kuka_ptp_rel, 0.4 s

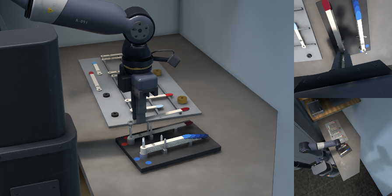R joints 97 -2 109 0 73 -15, 27 -266 861, 0 0 -100, -99 -14 0, 11. Torso joints 293. Base. Camera -954 25 1402, 86 -27 -43, -31 -95 -1

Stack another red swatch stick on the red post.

PTP_REL {A1 0.07, A2 0.62, A3 1.33, A4 0.00, A5 -1.95, A6 -0.07}
GRIP(0.0)
